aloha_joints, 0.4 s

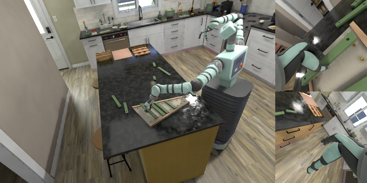R joints 144 77 -94 126 -112 104 -125, 378 -156 342, 0 0 -100, 98 -20 0, 81, tips 13 -10 103, 18 89 104, 3 90 105. L joints -31 88 24 67 82 -70 81, 254 815 60, 0 0 -100, -11 -99 0, 21, tips 13 -21 105, 17 -54 105, 3 -55 105. Torso joints 270. Base. Camera -456 1397 976, 65 -46 -61, -65 -75 -12
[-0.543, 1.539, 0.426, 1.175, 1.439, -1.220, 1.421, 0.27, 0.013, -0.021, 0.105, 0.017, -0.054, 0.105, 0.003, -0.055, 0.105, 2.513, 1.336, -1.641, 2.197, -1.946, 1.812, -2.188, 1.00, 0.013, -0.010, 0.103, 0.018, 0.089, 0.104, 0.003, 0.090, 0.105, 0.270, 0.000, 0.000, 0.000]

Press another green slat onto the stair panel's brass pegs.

[-0.482, 1.529, 0.344, 1.172, 1.412, -1.190, 1.430, 0.08, 0.014, -0.033, 0.102, 0.017, -0.045, 0.103, 0.004, -0.053, 0.104, 2.513, 1.337, -1.641, 2.198, -1.946, 1.812, -2.189, 1.00, 0.013, -0.010, 0.103, 0.018, 0.089, 0.104, 0.003, 0.090, 0.105, 0.270, 0.000, 0.000, 0.000]
